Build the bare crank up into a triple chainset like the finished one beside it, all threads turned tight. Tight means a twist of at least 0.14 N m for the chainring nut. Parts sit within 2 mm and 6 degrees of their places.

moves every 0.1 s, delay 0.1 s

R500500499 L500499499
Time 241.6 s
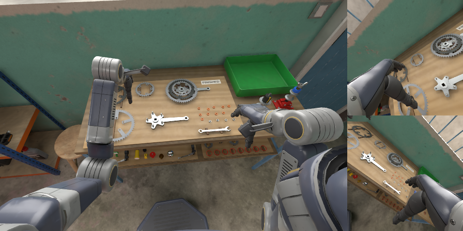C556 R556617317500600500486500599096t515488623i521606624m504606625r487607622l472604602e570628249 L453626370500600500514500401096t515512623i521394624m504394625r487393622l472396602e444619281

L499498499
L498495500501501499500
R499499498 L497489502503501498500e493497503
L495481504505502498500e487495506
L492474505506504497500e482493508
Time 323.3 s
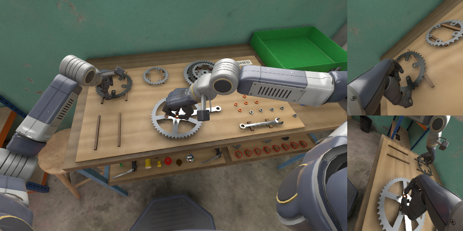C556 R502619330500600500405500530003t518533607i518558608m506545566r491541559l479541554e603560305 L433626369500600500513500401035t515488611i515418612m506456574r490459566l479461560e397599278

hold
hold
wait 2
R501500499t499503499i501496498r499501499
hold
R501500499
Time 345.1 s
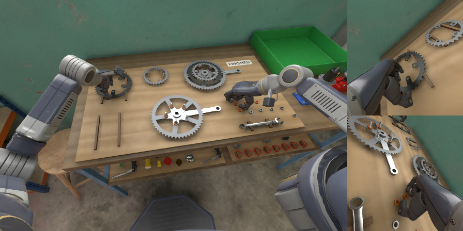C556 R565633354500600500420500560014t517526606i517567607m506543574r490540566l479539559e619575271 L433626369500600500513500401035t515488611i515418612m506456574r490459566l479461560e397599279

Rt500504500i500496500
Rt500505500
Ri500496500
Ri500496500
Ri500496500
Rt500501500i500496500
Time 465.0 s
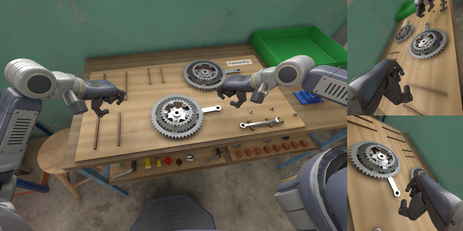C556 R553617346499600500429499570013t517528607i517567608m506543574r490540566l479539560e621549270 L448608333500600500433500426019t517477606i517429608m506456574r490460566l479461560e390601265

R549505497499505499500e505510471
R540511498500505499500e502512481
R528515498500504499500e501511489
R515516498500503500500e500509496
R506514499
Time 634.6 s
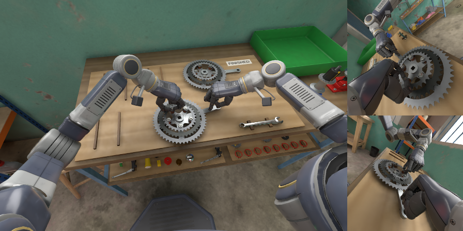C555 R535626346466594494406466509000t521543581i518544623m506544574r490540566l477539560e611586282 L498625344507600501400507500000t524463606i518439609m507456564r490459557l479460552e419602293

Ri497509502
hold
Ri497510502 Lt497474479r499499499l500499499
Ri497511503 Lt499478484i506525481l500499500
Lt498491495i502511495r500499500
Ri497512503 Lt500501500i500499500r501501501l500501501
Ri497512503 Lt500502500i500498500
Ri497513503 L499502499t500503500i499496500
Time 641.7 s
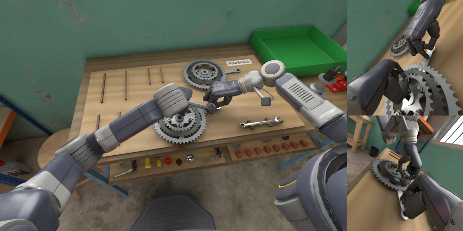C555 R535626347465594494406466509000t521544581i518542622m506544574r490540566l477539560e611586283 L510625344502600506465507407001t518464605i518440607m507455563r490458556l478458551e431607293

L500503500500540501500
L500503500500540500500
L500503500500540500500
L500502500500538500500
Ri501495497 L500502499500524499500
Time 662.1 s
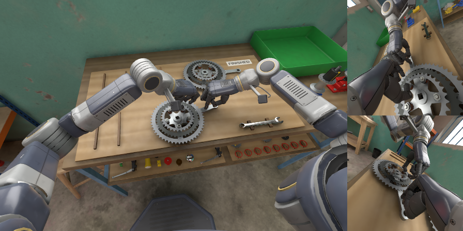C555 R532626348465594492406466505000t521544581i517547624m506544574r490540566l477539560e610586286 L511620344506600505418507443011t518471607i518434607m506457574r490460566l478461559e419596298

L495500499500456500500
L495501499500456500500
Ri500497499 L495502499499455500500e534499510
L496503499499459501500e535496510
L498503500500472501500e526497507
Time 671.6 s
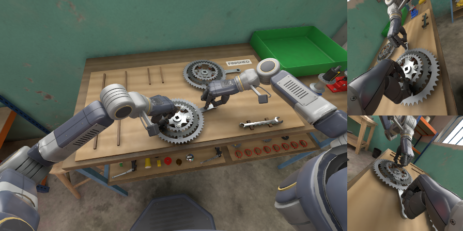C555 R533626348466594492406466505000t521544581i517550625m506544574r490540566l477539560e609586286 L492625331506600505422507438005t518467606i518438607m507457573r490460566l479461560e403603281

L499502500t500501500i500501500m500500501r500499500l501500500
L499503500t500497499i501504499m500500498r500500498l501500498
Lt500498499m500500497r500500497l501499497
L499502500m500500497r500500497l501500497
Lt500499500i500503500m500500497r500500497l500500498
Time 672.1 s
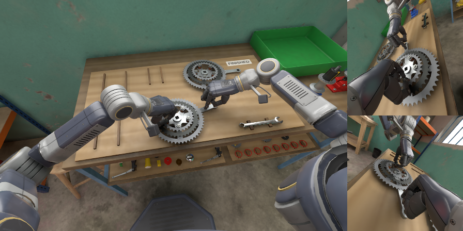C555 R533626348466594492406466505000t521544581i517550625m506544574r490540566l477539560e609586286 L492625331506600505422508438001t518465605i519441607m507457570r490460562l479460556e403604281

Ri498510502 Lt500500501i500502500m500500497r500500497l500500498
Lt500498500i500503499r500499498
Lt501489495i502511494m500499499l500499499
Lt502479488i504520487m500499499
Lt504473482i506525481m500499498r500499499l500499499
Li506525480m500500497r500499498l500499498
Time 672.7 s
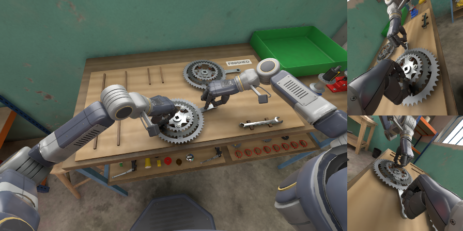C555 R533626348466594492406466505000t521544581i517550625m506544574r490540566l477539560e609586286 L492625331506600505422508438002t518465605i519441607m507456567r490459560l478460554e403604281

Lt504472480i506527479m500500497
Lr499499498l500499498
L498502499m500499499r499499498
L498503499499502500500i506527478
Ri498509502 L499503500499514501500
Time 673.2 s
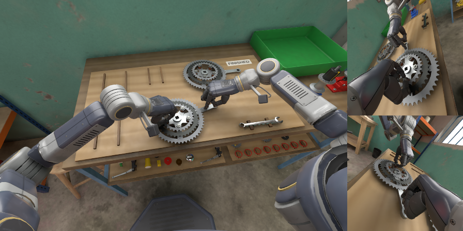C555 R533626348466594492406466505000t521544581i517550625m506544574r490540566l477539560e609586286 L492625331506600505422508438001t518464606i519440608m507455563r490457557l478458551e403604281

L499503500500527501500
L499503501500534500500
Ri498508501 L499502501499535500500
L500502500500531500500
L500502500500525499500
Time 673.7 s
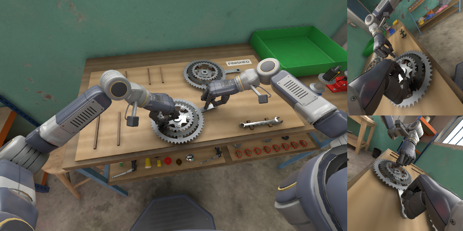C555 R533626348466594492406466505000t521544581i517551625m506544574r490540566l477539560e609586286 L492625331506600501401506485001t519464606i518440608m507455563r490457556l478458551e402598286

L500502500500520499500
L500502500500517500500
L499502500500510500500
L499502499500504500500
Li507528477m500500499
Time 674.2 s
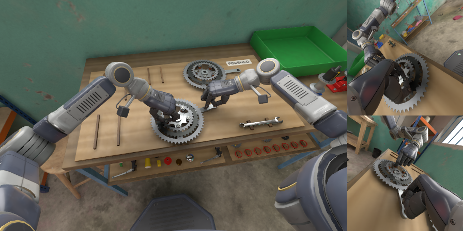C555 R533626348466594492406466505000t521544581i517550625m506544574r490540566l477539560e609586286 L492625331507600500401507513001t521464606i518440608m507455563r490457556l478458551e406595291

hold
Lt501478485i506524482
Lt500491495i502511495m500500501
Lt500501500i500499500m500500501
Lt500502500i500498500
Lt500504500i499496500
Lt500505502i499496500
Lt499507501i500495500m500501504r500501504l500500502
Lt497507501i499496500m500502507l501502505
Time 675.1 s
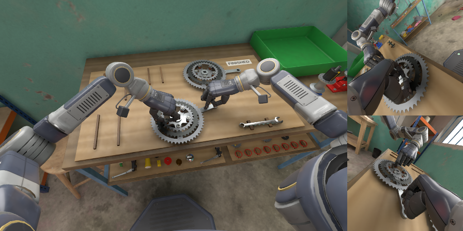C555 R533626348466594492406466505000t521544581i517550625m506544574r490540566l477539560e609586286 L492625331507600500401507513005t521466605i518437608m507455563r490457556l478458551e406595291

Ri498509502 Lt497507502i500499500m500502508r501503504l500501503
L499501500t497506502i500501500m500500506r500501505l501502505
L499499501t497505502m500500504r500501505
Ri498508501 L499496501l501501504
L499493501e498493503
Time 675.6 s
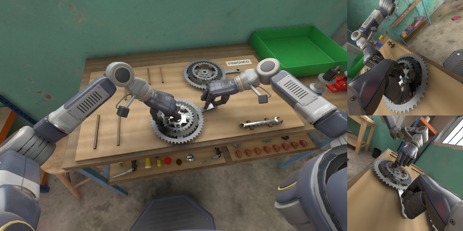C555 R533626348466594493406466505000t521544581i517551625m506544574r490540566l477539560e609586286 L492625331507600500401507514012t517473606i517434608m507457572r490460563l479461557e406595292

Ri498507501 L500488503500504500500t501498500m500500501r500500501
L500486508500510500500t501497500r500500501
L503490520500517500500t502496500
L506496530500523500500
L507500525500520500500
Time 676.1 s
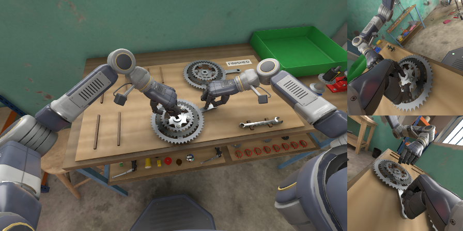C555 R533626348466594493406466505000t521544581i517550625m506544574r490540566l477539560e609586286 L493620336507600499404507528011t517472607i517435608m507457574r490460566l479461559e410589298

Ri498509502 L504502515500513499500
L500502507500506499500
L499502502500502500500
Ri498508501 L499501500
Ri498507501
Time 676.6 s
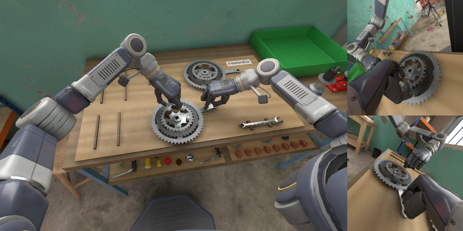C555 R533626348466594492406466505000t521544581i517551625m506544574r490540566l477539560e609586286 L495620343507600497413508548010t518471607i517435608m507457574r490460566l479461559e421583305

hold
hold
Ri498508501
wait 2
L499506500500498500500
L500511500500497500500
L500511500500498500500
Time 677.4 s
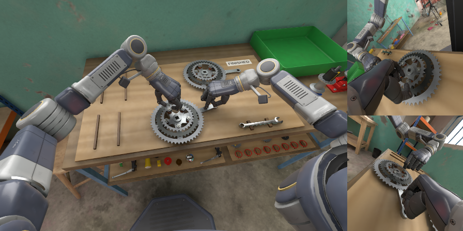C555 R533626348466594492406466505000t521544581i517550625m506544574r490540566l477539560e609586286 L495622343506600497412507547010t518471607i517435608m507457574r490460566l479461559e421584305

L499508500
hold
hold
hold
L500500499t500497499i501504500
hold
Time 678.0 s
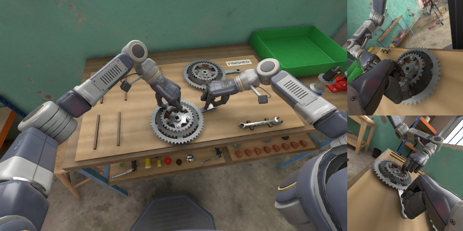C555 R533626348466594492406466505000t521544581i517550625m506544574r490540566l477539560e609586286 L495625343506600497411507546010t518471607i518435608m507457574r490460566l479461559e421586304

L500501499t500499499i500502499
L499502500t500491496i501509495m500500498r500500498l500500498
L499503500t500500499i500502499m499500500r500499500l500500501
L499503500t500494497i501508497m500500498r500500498l500500499
Lt501494498i502508497m500500497r500500497l501500497
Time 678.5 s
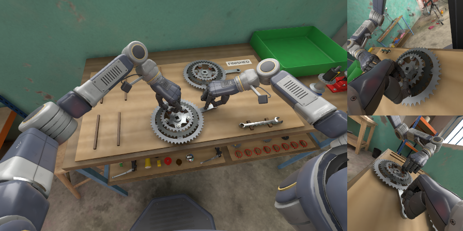C555 R533626348466594492406466505000t521544581i517550625m506544574r490540566l477539560e609586286 L496626343506600497411507546002t518466604i518440606m506457573r490460565l479461559e421586304

Lt501497499i501505498r500500497l501499497
Li501505499m500500497r500500497l501499497
Lt500499500i500504499m500500497r500500497l501499498
Lt500497499i500505498m500500497l500500498
Lt501488494i502513493m500500497r500499498l500500498
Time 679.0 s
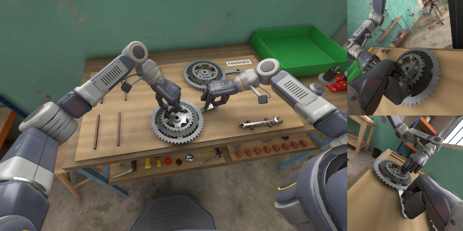C555 R533626348466594493406466505000t521544581i517551625m506544574r490540566l477539560e609586286 L496626343506600497411507546001t518465605i519441607m507457568r490460561l479460555e421586304

L499502500t503478487i505522485m500499498r500499498l500499498
Lt503474483i506525481m500499498r500499498
Lt504473482i507527480m500499498r500499498l500499498
Lt504472480i507527479m500499498r500499498
Lm500499498
L498503500r500499499
L498503500500502500500
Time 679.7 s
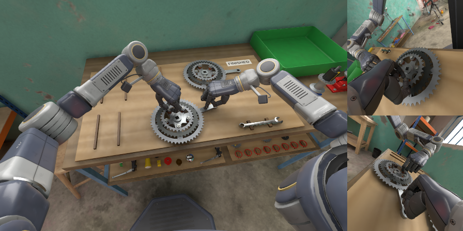C555 R533626348466594493406466505000t521544581i517550625m506544574r490540566l477539560e609586286 L496625343506600497411507546001t518464605i518441607m507455564r490458557l479459552e421586304

L499503500500516500500e515490510
L500502500500531500500
L500502500500532500500
Ri499507501 L500502500500526500500
L499502499500520500500
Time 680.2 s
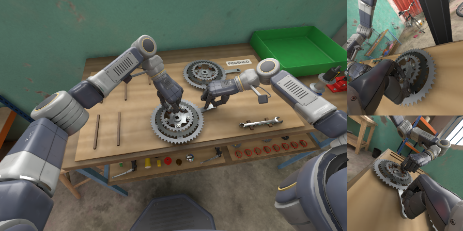C555 R532626348466594492406466505000t521544581i517551625m506544574r490540566l477539560e609586286 L496625343505600495432507573001t520464606i518440608m507455563r490457556l478459551e431580309

L499502499500516500500i507528477m500500499r499499499l500499499
L499502499500510500500
hold
hold
R498505499 Lt500479486i506523483
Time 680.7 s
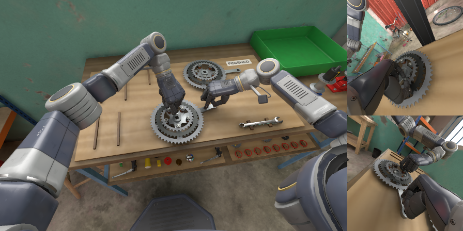C555 R532626348466594492406466505000t521544581i517551625m506544574r490540566l477539560e609586286 L496625343504600494450507586001t521464606i518440608m507455562r490457556l478458551e439577311

R498501499 Lt500492496i502509496
R498493499 Lt500501500i500499500
R498484499500501499500 L498500500t500502500i500498500
R499475498500505497500i499500500e508482499 L498496499t500504501i499496500
R500470497501509494500i501496499e512474496 L498491498t500505500i499496500
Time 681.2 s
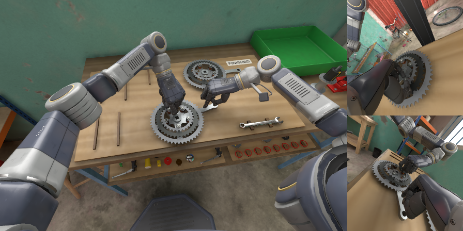C556 R532623347467594492406467505000t521544581i516553626m506544574r490540566l477539560e610584286 L496625343504600494451507587003t521464606i518439608m507455562r489457556l478458551e439577310

R502466496502512492500i501496499e513469494 L499485498500500500500t498505501i499496500m500501505r500502504l500500503
R505462495502513491500e513464492 L499481498500498500500i500498499m500502507r500501503l500501504e498490503
R510463492501514490500e512461488 L499481498500493500500t497502500m500501508r500502507l501503506e490492501
R515468489500514490500i500499500e512462483 L498483498500488500500t498501500m500500506r500501504l500502503
R522478485499514491500e512467475 L498482498501484500500m500500505r500500504l501503504
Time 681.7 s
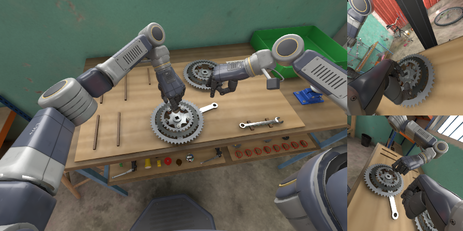C556 R535605345481598500405482526000t521544581i517549625m506544574r490540566l477539560e617566280 L496617343504600494447507584010t519470607i517434608m507457569r490458560l478459554e436574311

R527488483499514491500 L497480497501482501500r500500502l501501503
R527495484499512492500 L495479496500481501500r500500502
R523498486499510494500 L493479496500481500500i500501500r500500502
R516500490499507495500 L491482495500481500500r500500502
R511500493499505496500 L489483494500481500500l500500501e473501489
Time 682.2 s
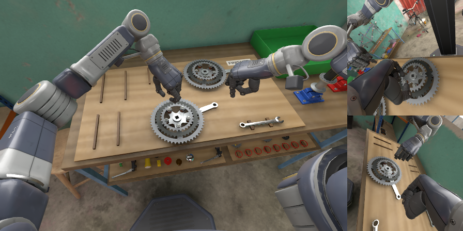C556 R550598338497600501413496549000t521544581i517548625m506544574r490540566l477539560e622552265 L494606342504600497422505562010t518471606i518434607m507457574r490459564l479461559e423574309

R506500495499503498500 L486485493500481500500r500501501e471500487
R503500497 L484488491501481501500
L482492490500481501500
R500499499 L481494490500481500500
L481497489500481500500
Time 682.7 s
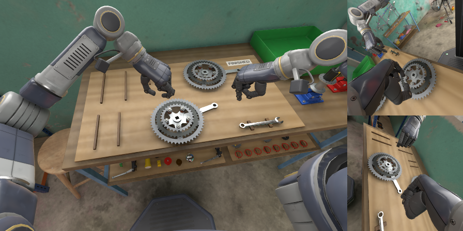C556 R554598336500600500415500553000t521544581i517548625m506544574r490540566l477539560e623551262 L486599338504600499405504530010t518471606i518435607m507457574r490460566l479461560e408576301

R499499499500501499500 L481499489500481501500
L480500489500481501500e476504479
R499500499500500500500 L480500489500481501500e477503478
L480500489500481501500e480504478
L481500490500481500500e482504477
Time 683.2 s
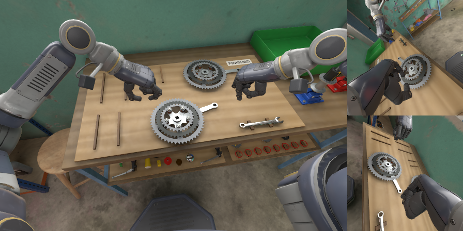C556 R554598336501600500416500554000t521544581i517548625m506544574r490540566l477539560e623550262 L476598333503600501400503493010t518471606i518435607m507457574r490460566l479461560e394579290

L481500490500481500500
L480499490500481501500
L481500489499481501500
L481500489499481501500
L481500490500481501500
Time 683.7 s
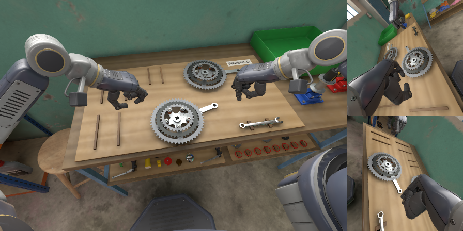C556 R554599336500600500416500554000t521544581i517548625m506544574r490540566l477539560e623550262 L465599328502600501410502457010t518471606i518435607m507457574r490460566l479461560e385582277

L481500490500482501500e488499479
L483499491499484500500
L486499493499487500500
L490500494500491501500
L494500495500494501500
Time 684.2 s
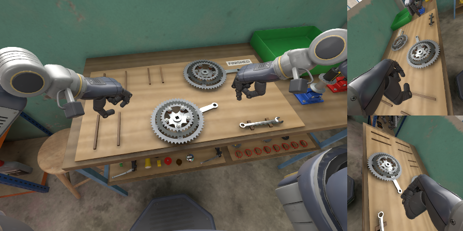C555 R554598336500600500416500554000t521544581i517548625m506544574r490540566l477539560e623550262 L456598324501600500428501431010t518471606i518435607m507457574r490460566l479461560e379582266

L496500497500496500500
L498499498500498500500
L499499499500499500500
hold
hold
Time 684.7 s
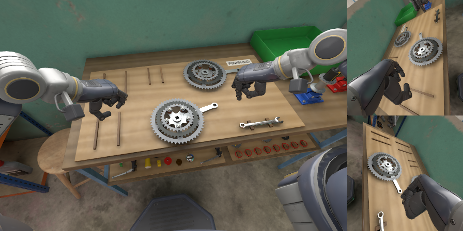C556 R554598336500600500416500554000t521544581i517548625m506544574r490540566l477539560e623550262 L454598323500600500433500426010t518471606i518435607m507457574r490460566l479461560e378582264

hold
hold
L500499498
hold
hold
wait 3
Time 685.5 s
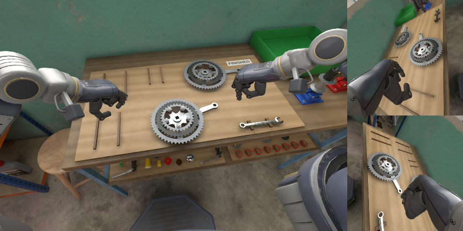C556 R554598336500600500416500554000t521544581i517548625m506544574r490540566l477539560e623550262 L454598322500600500433500426010t518471606i518435607m507457574r490460566l479461560e378582264

hold
hold
hold
hold
hold
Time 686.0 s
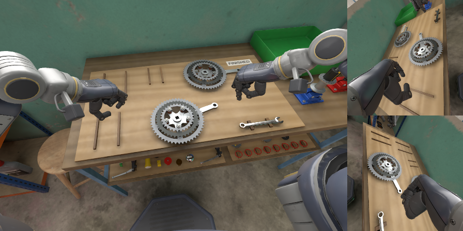C556 R554598336500600500416500554000t521544581i517548625m506544574r490540566l477539560e623550262 L454598322500600500433500426010t518471606i518435607m507457574r490460566l479461560e378582264

done
